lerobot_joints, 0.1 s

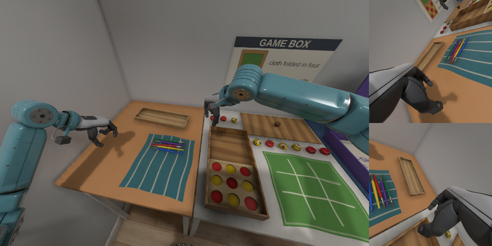R joints 100 31 -84 100 63 -71 50, 576 -66 167, 0 0 -100, 92 39 0, 30, tips 15 14 125, 15 73 126, 6 43 74. L joints 27 42 9 116 59 -94 -10, 484 349 105, 0 0 -100, -88 47 0, 30, tips 15 -15 125, 15 -75 125, 6 -44 74. Torso joints 238. Base. Head 5 43. Camera 180 7 498, 73 6 -68, 8 -100 0
{"right_j1.pos": 99.6, "right_j2.pos": 30.6, "right_j3.pos": -83.5, "right_j4.pos": 100.0, "right_j5.pos": 62.6, "right_j6.pos": -70.9, "right_j7.pos": 49.7, "right_grip.pos": 31, "right_thumb_x.pos": 15.4, "right_thumb_y.pos": 13.7, "right_thumb_z.pos": 124.7, "right_index_x.pos": 15.2, "right_index_y.pos": 73.0, "right_index_z.pos": 125.7, "right_middle_x.pos": 6.0, "right_middle_y.pos": 43.4, "right_middle_z.pos": 74.5, "left_j1.pos": 27.4, "left_j2.pos": 42.1, "left_j3.pos": 8.6, "left_j4.pos": 115.9, "left_j5.pos": 59.3, "left_j6.pos": -94.5, "left_j7.pos": -10.3, "left_grip.pos": 31, "left_thumb_x.pos": 15.1, "left_thumb_y.pos": -14.9, "left_thumb_z.pos": 124.7, "left_index_x.pos": 15.2, "left_index_y.pos": -75.4, "left_index_z.pos": 125.5, "left_middle_x.pos": 6.5, "left_middle_y.pos": -43.8, "left_middle_z.pos": 74.3, "t1.pos": 238.2, "forward.pos": 0.0, "left.pos": 0.0, "turn_left.pos": 0.0, "pan.pos": 4.8, "tilt.pos": 42.5}

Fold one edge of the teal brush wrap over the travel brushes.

{"right_j1.pos": 98.6, "right_j2.pos": 29.8, "right_j3.pos": -84.6, "right_j4.pos": 97.8, "right_j5.pos": 64.9, "right_j6.pos": -66.0, "right_j7.pos": 42.1, "right_grip.pos": 20, "right_thumb_x.pos": 15.4, "right_thumb_y.pos": 22.7, "right_thumb_z.pos": 124.8, "right_index_x.pos": 15.2, "right_index_y.pos": 68.0, "right_index_z.pos": 125.8, "right_middle_x.pos": 6.0, "right_middle_y.pos": 43.9, "right_middle_z.pos": 74.7, "left_j1.pos": 32.0, "left_j2.pos": 41.3, "left_j3.pos": 3.7, "left_j4.pos": 111.0, "left_j5.pos": 62.0, "left_j6.pos": -93.7, "left_j7.pos": -17.1, "left_grip.pos": 20, "left_thumb_x.pos": 15.1, "left_thumb_y.pos": -23.9, "left_thumb_z.pos": 124.7, "left_index_x.pos": 15.2, "left_index_y.pos": -70.4, "left_index_z.pos": 125.5, "left_middle_x.pos": 6.2, "left_middle_y.pos": -43.9, "left_middle_z.pos": 73.7, "t1.pos": 238.1, "forward.pos": -0.1, "left.pos": -0.1, "turn_left.pos": 0.0, "pan.pos": 4.8, "tilt.pos": 42.5}
